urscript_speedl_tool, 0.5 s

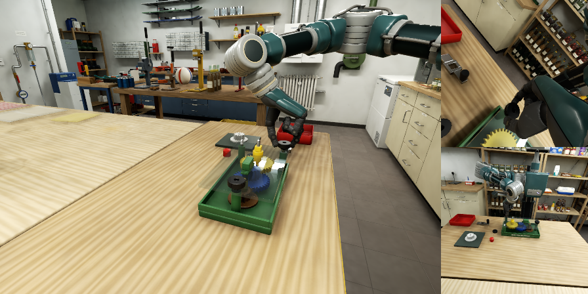R 154 200 523, -1 100 0, 100 1 -5, 13, tips 17 28 124, 15 67 125, 7 45 63, -10 43 56, -22 42 51. Base. Camera 290, 0 37 93, 100 1 0

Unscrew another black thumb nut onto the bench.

speedl(in_tool([0.000, 0.001, 0.001, 0.00, -0.01, -0.32]), a=5)
rq_move(208)
set_thumb([0.008, -0.032, 0.008])
set_index([-0.006, 0.032, 0.007])
set_middle([0.000, 0.000, 0.000])
set_ring([0.000, 0.000, 0.000])
set_little([0.000, 0.000, 0.000])
set_base([0.000, 0.000, 0.002])
